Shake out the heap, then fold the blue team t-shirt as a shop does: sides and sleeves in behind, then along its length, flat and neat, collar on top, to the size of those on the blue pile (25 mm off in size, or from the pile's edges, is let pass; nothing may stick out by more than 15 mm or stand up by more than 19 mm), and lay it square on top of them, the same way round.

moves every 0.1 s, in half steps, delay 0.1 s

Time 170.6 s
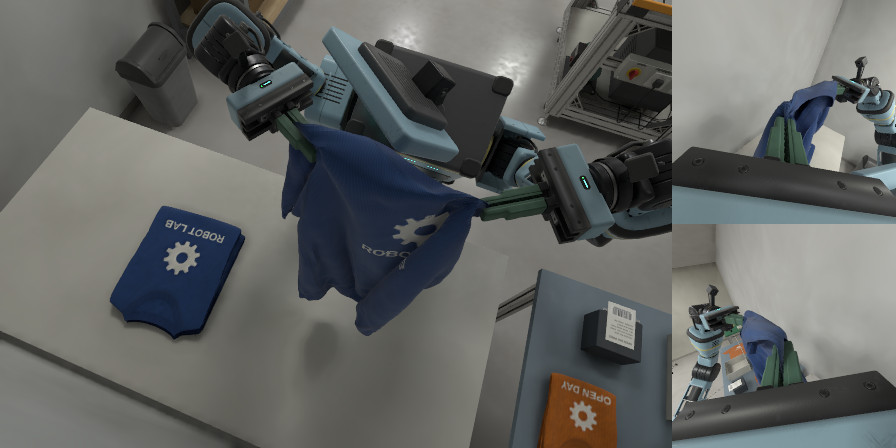C565 R498608326563505423422501437002e457651432 L549608306403517485485499599003e634666335

hold
hold
hold
hold
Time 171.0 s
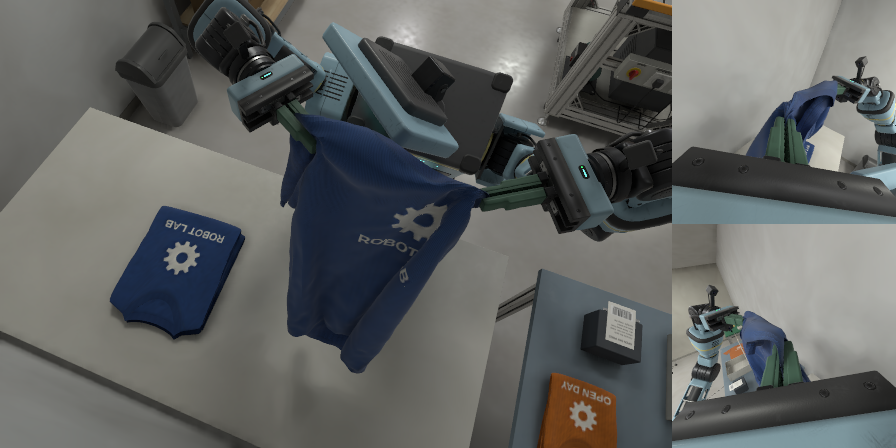C565 R499607328563505422422500437002e457651433 L549607308403517485485500599003e634666336

hold
hold
R500500500 L500500500
hold
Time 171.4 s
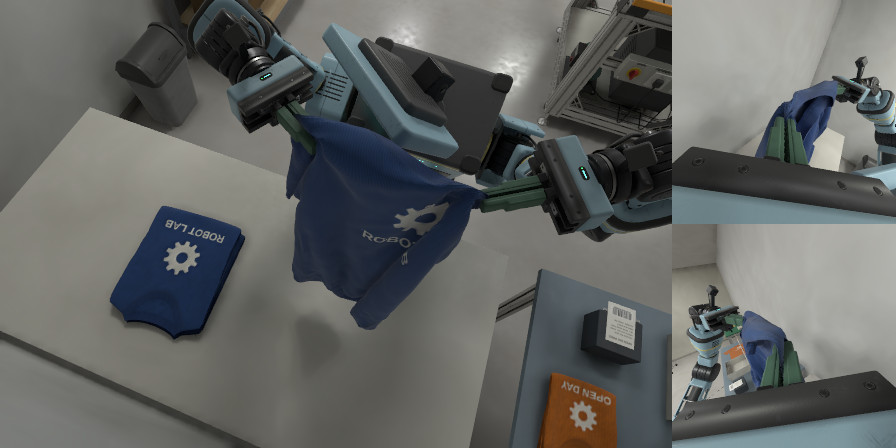C565 R499607328563505422422500437002e457651432 L549607309403517485485500599003e634666336

hold
hold
hold
hold
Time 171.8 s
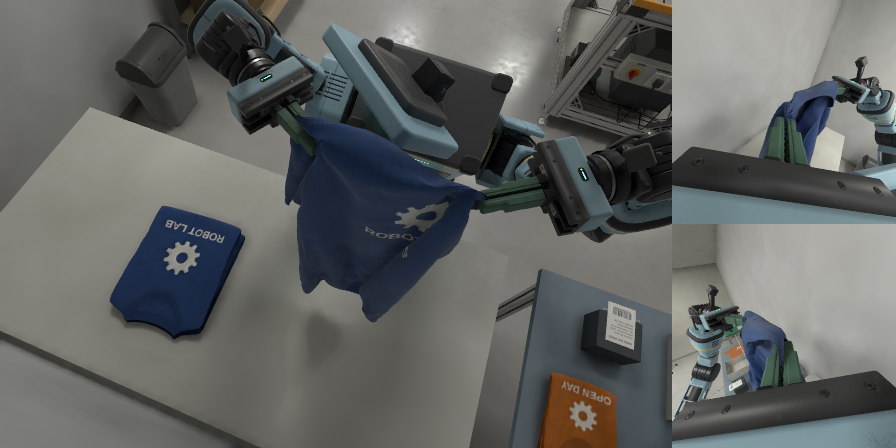C565 R499607328563505422422500437002e457651432 L549607308403517485485500599003e634666336

hold
hold
hold
hold
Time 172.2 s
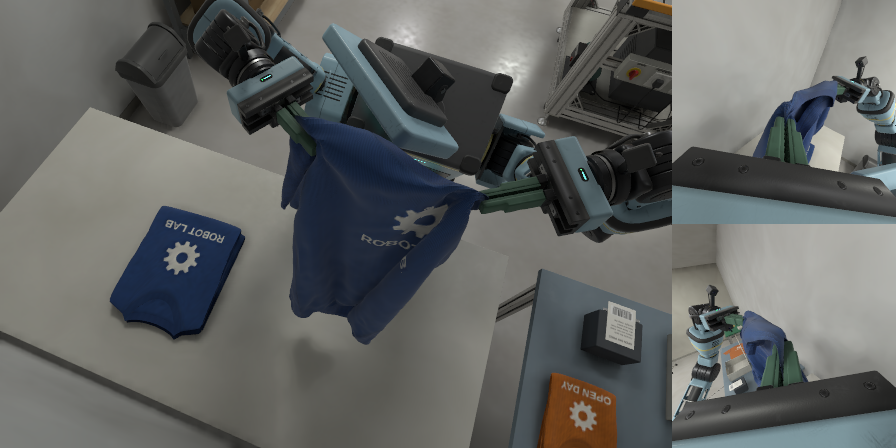C565 R499607328563505422422500437002e457651432 L549607308403517485485500599003e634666336

hold
hold
hold
hold
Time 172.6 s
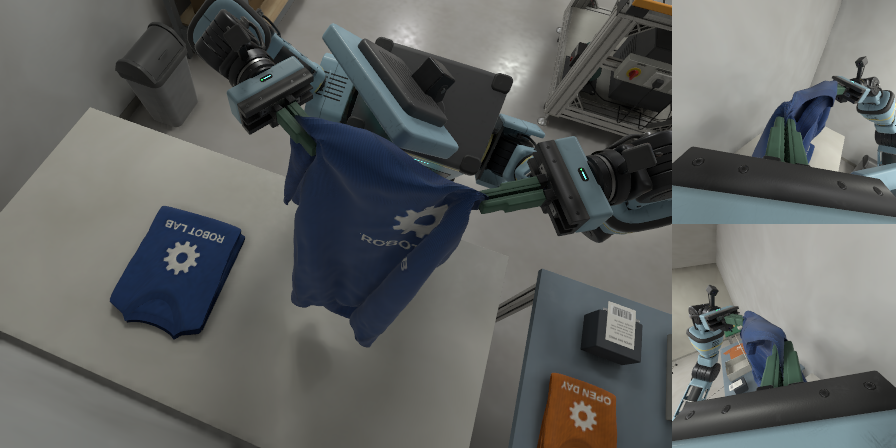C565 R499607328563505422422500437002e457651432 L549607308403517485485500599003e634666336

hold
hold
hold
hold
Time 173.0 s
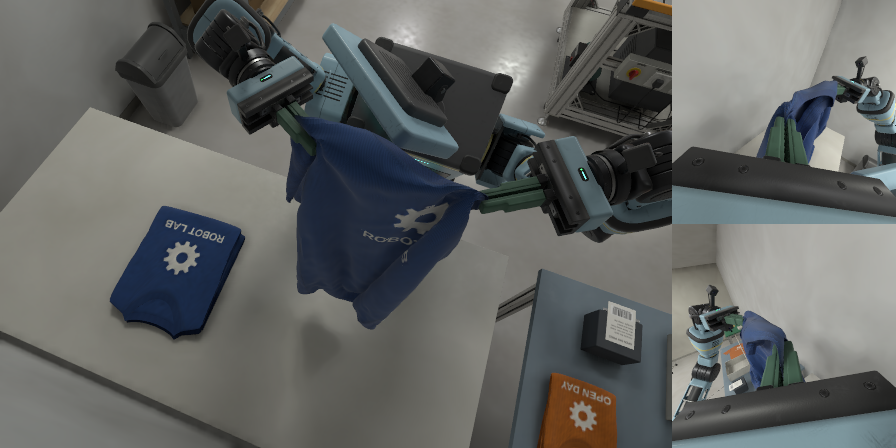C565 R499607328563505422422500437002e457651432 L549607308403517485485500599003e634666336

hold
hold
hold
hold
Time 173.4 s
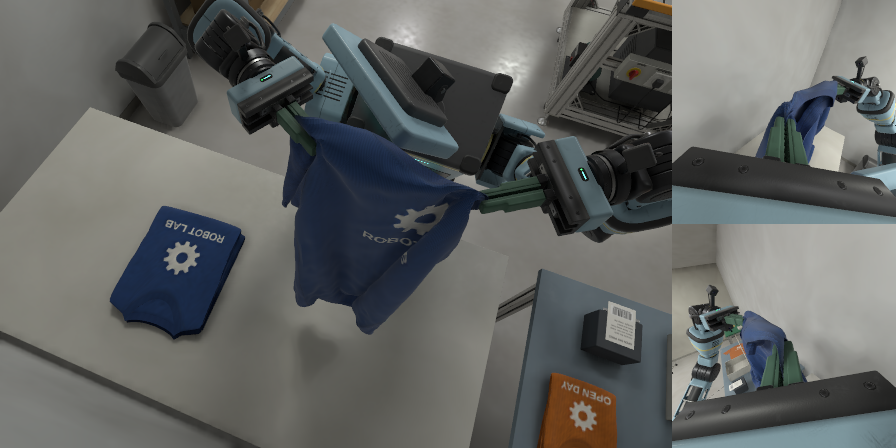C565 R499607328563505422422500437002e457651432 L549607308403517485485500599003e634666336

hold
hold
hold
hold
